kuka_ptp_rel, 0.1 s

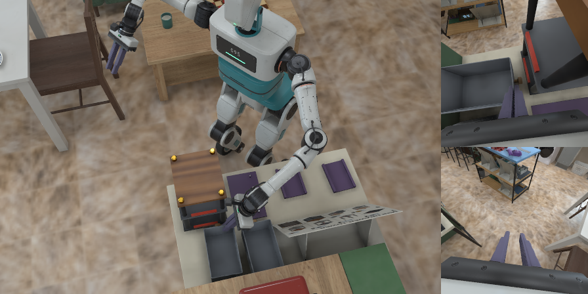R joints 114 88 -90 124 -102 80 41, 474 -405 323, 64 -6 -77, -9 -100 0, 28. L joints 74 49 -78 59 -83 62 -36, 647 352 86, 34 -31 -89, -65 -76 1, 3. Torso joints 339. Base. Camera 1153 812 1819, -38 -35 -85, -64 77 -3

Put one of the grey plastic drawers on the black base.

L: PTP_REL {A1 1.47, A2 0.68, A3 0.23, A4 1.35, A5 -0.22, A6 1.60, A7 1.20}
L: GRIP(0.0)
